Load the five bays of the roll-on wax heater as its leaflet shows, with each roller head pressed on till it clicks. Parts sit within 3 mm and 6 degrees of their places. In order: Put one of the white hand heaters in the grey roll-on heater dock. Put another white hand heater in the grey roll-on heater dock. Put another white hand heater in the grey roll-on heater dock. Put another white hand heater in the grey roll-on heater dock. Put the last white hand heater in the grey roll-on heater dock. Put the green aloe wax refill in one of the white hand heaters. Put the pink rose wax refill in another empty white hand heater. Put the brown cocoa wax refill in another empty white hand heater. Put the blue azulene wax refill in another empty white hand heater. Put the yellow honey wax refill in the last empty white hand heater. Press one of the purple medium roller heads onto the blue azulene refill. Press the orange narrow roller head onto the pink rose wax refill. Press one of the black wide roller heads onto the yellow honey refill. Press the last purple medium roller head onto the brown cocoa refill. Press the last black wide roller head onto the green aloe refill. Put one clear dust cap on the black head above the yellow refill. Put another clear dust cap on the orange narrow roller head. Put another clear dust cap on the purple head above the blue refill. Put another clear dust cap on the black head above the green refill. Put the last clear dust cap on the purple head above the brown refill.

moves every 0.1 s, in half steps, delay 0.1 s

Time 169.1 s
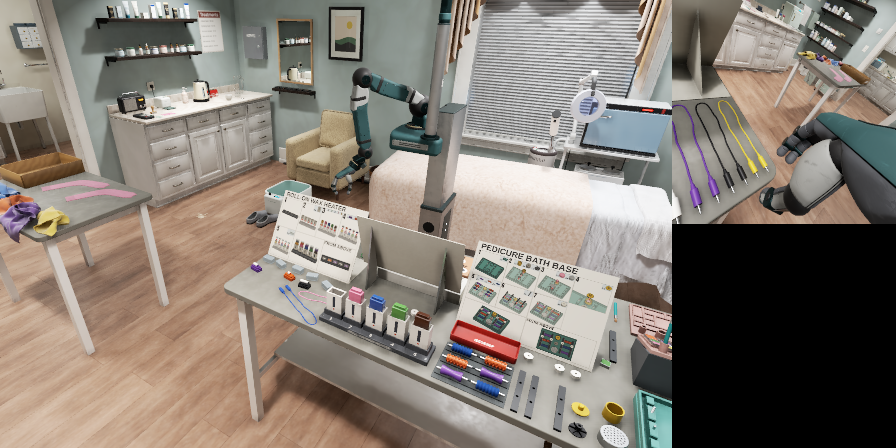C528 R512705718500597476400501504045t515517624i521577626m504577625e537566729

B421500500
B420500500
B420500500
B421500499
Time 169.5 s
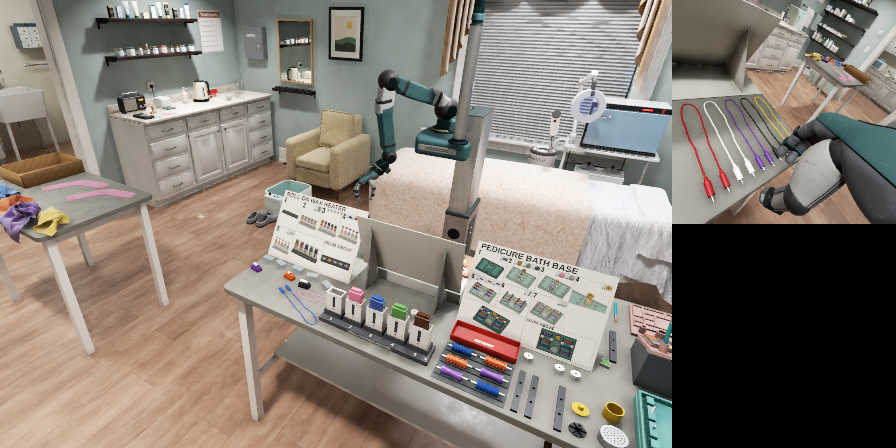C528 R540704702500597476400501504045t515517624i521577626m504577625e565566713

B421500499
B423500499
B424500500
B425500500
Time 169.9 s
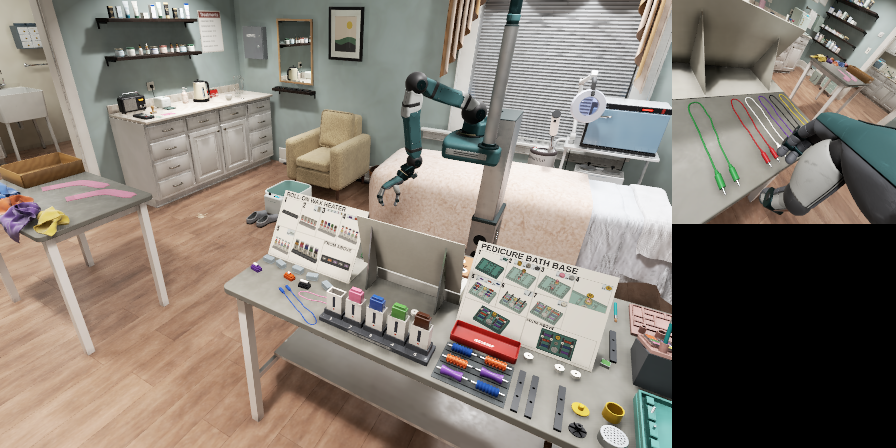C528 R569704686500597476400501504045t515517624i521577626m504577625e593566697

B427500500
B428500500
B431500500
B433500500
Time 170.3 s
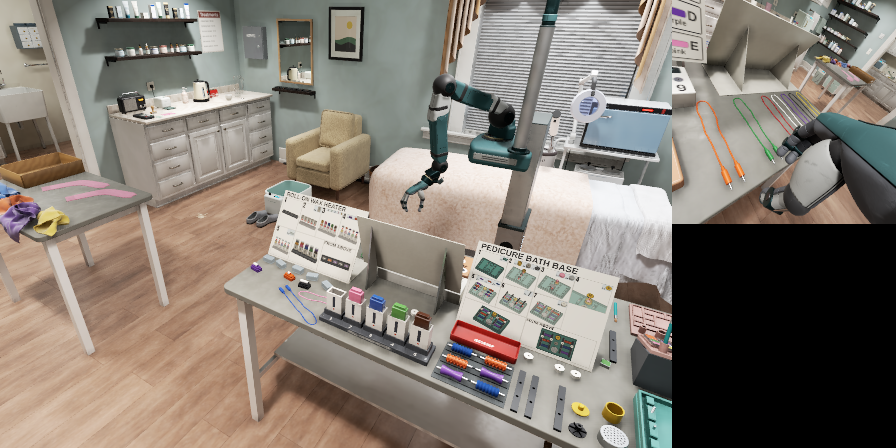C528 R595704670500597476400501504045t515517624i521577626m504577625e619566681

B436500499
B438500499
B440500500
B444500500
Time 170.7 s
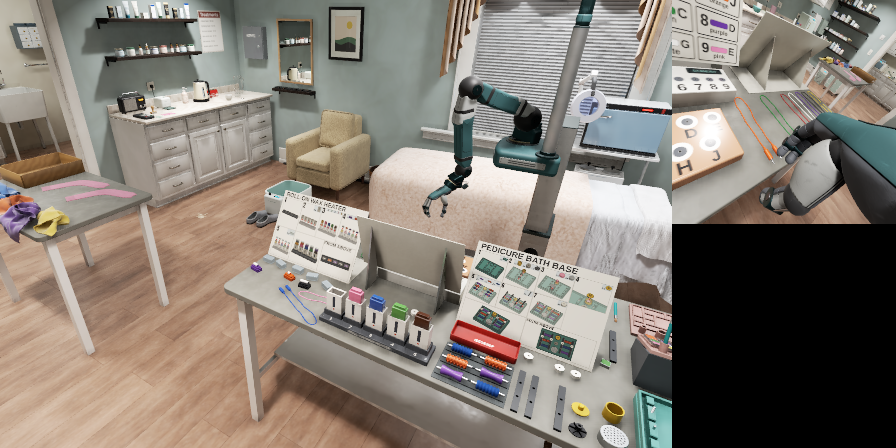C528 R618704657500597476400501504045t515517624i521577626m504577625e642566668

B447500500
B450500500
B453500500
B456500500
